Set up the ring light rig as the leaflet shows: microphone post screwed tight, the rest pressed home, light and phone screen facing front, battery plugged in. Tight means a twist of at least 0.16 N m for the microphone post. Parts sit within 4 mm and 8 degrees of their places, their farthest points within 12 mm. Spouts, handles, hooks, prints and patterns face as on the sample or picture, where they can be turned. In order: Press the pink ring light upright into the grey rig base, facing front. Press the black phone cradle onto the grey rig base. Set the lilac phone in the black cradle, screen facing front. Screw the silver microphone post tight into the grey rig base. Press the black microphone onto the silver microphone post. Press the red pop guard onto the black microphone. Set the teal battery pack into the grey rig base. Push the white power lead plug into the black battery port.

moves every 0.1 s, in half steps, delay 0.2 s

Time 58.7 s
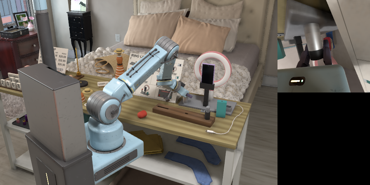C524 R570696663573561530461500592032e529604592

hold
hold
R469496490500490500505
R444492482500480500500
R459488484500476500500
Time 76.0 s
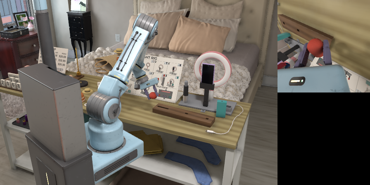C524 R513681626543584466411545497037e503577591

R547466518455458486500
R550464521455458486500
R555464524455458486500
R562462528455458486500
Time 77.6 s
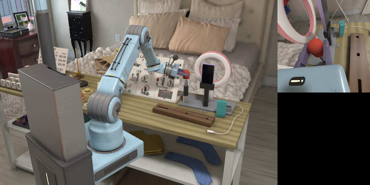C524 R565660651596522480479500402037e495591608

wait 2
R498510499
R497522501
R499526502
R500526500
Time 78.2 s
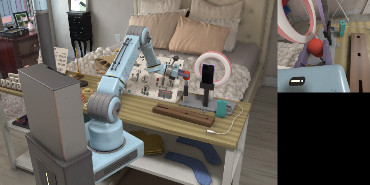C524 R565662651595522480479501402037e496593608

R501526498
R500526500
R500524500
R500522500
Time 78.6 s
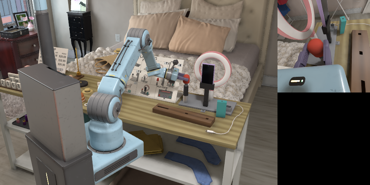C524 R565668651595522480479501402037e496597610

R500516500
hold
hold
R500514500
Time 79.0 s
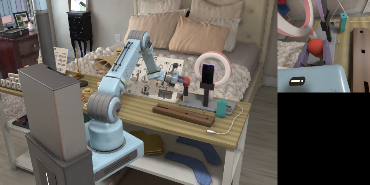C524 R565671651596522480479501402037e496598611

R500524500
R500532500
R500538500
R500538500e514518503
Re512516502
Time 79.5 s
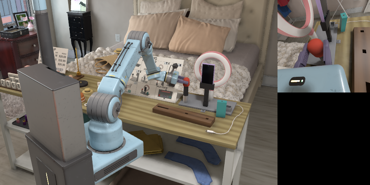C524 R565671651596520481479504402037e496600612

hold
hold
R500526500
R500516500
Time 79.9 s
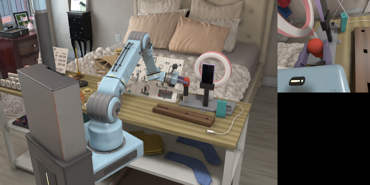C524 R565671651596519481479504402037e497600612

R500510500
R498504499
R498500499
R498498499495500504500
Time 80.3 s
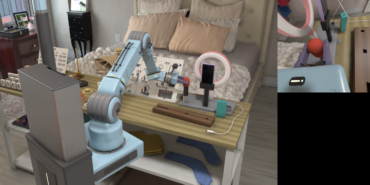C524 R565671651596521481479503402037e497599611

hold
hold
R499498497497500501512
hold
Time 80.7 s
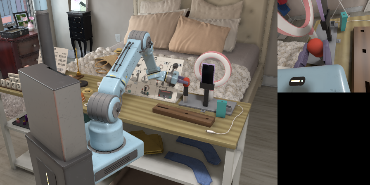C524 R565671651596522481480502402037e497598611

hold
hold
hold
hold
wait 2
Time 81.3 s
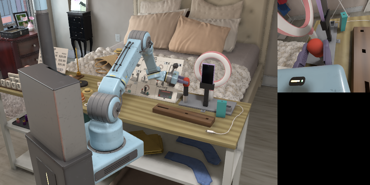C524 R565671651595522480480502402049e497598611

R471494502
R444486505
R432478507502502501500
R439478502506506506505
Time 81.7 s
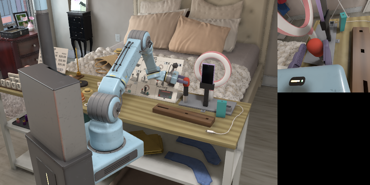C524 R561670651595522480480501402049e493596611

R467472481518516513500
R503466458530524519508
R530462439539530524500e554438429
R536460433544534527504e562436415
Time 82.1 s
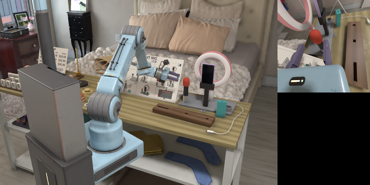C524 R551665649592531476472509404056e492587606

R539462435546536528500
R539468439546536528504
R540478445546534528500
R544486447546534528500
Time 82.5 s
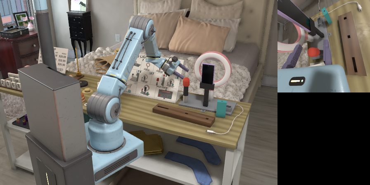C524 R559656635576557469446530421065e504575588

R545498452545534530500
R546506459545534530504
R548514463546534528500
R550522468546534528500
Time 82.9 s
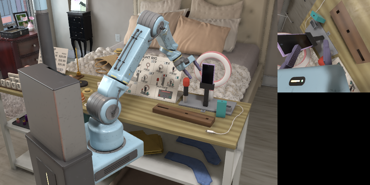C524 R569655624553581476421537451069e514570571

R552534472546534528500e569524431
R555542476546536528500e574536429
R557550480546536528500
R559554485546534528500
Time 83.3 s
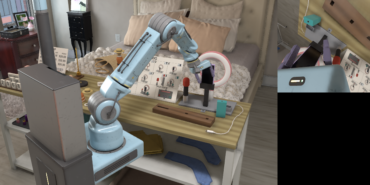C524 R580660618531595496406530486071e528574556

R558560487544532527500
R554562489541530525500
R539560499529522518500
R523552508516512509500
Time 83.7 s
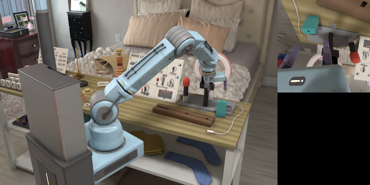C524 R592672614513596523402509517071e543588542

R508530509507504504500
R502510501
hold
hold
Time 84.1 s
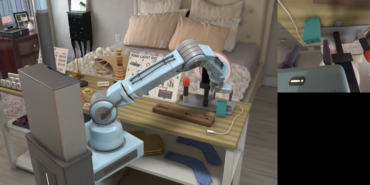C524 R597681615508594533403499526071e548595540

hold
R508526507500500500494
R517552514501500498489
R518560517
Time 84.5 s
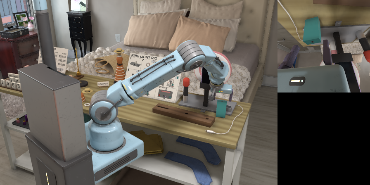C524 R597683616509594533403500526071e549597541

R512550516500500500493
R506530510
R504514505500500500460
R503500499501500498460
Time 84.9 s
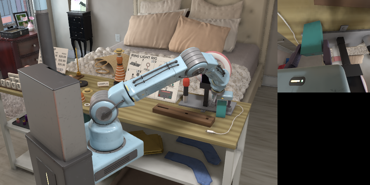C524 R600694619508594533403500525057e552605545

R503500499500500500460
R503500499500500500490
R503500499498500499490
R501500498498500499490
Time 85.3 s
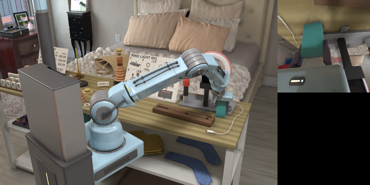C524 R601694619509594533403500525048e552605545

R500500500
hold
hold
R502470501500502500500
R505442507500504500500
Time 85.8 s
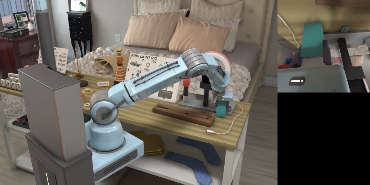C524 R601694619509594533403500525048e552605545

R519430527501510498500
R536442546500518500500e491502541
R545458558500524500500e496522560
R544476557500524500500e497534567
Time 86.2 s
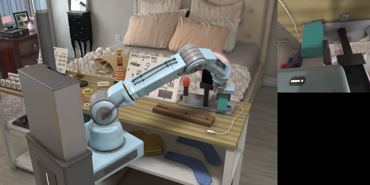C524 R605681624511594532406500533048e550602550

R531500543500518500500e498534552
R517522523500510500500e502530529
R508518507
hold
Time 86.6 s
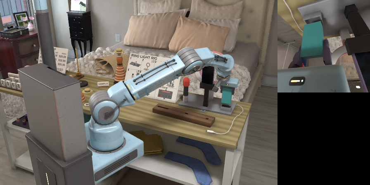C524 R612680633515594530411499545048e550609561

R498498499499500497500
hold
hold
hold
